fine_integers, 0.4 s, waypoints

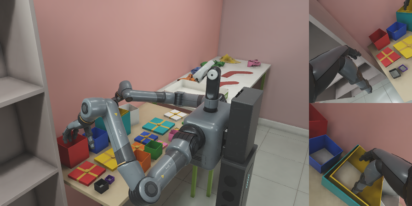R 709 -38 906, -4 1 -100, 99 15 -3, 96, tips 11 -9 123, 28 97 125, 6 113 124, -19 114 117. L 428 462 1075, 0 0 -100, -100 0 0, 96, tips 17 13 122, 29 -106 123, 6 -107 125, -18 -107 121. Base. Camera -346 1114 1698, 49 -77 -42, -84 -54 1
70876,-3762,90583,-20263,-23566,235,9600,1078,-851,12254,2820,9738,12496,560,11329,12401,-1870,11398,11750,42832,46218,107462,22200,-22213,-2,9600,1684,1264,12196,2906,-10599,12349,560,-10691,12459,-1799,-10702,12099,0,0,0

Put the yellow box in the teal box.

70822,-3761,88775,-20274,-23564,235,9600,1341,-3295,11136,2786,9802,12494,560,12463,11895,-1958,12472,11179,42777,46206,107481,22204,-22212,1,9600,1684,1264,12196,2906,-10598,12349,560,-10691,12459,-1799,-10702,12099,-23,0,-5
